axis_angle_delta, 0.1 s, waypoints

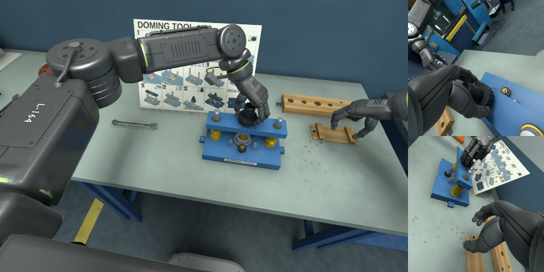R 511 -317 133, 0 0 -100, 54 84 0, 40, tips 12 13 105, 20 65 105, 5 66 105, -8 34 56, -18 33 50. L 510 -52 144, 0 0 -100, 41 91 0, 45, tips 14 -8 105, 20 -66 105, 5 -66 105, -9 -35 48, -18 -35 43. Base. Head 9 53. Camera 126 11 547, 59 10 -80, 16 -99 0

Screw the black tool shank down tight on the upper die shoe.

right position: 0.0 0.0 0.0; gripper: 4.1; thumb: 0.0 0.0 0.0; index: 0.0 -0.1 0.0; middle: 0.0 0.0 0.0; ring: 0.0 0.0 0.0; little: -0.1 0.0 -0.1
left position: 0.0 0.0 -0.1; rotation: 0.01 -0.03 1.00 14.9; gripper: 3.2; thumb: 0.0 0.1 0.0; index: 0.0 -0.1 0.0; middle: 0.0 -0.1 0.0; ring: 0.0 0.0 0.0; little: 0.1 0.1 0.0
base: 0.0 0.0 0.0
head: -0.2 0.0
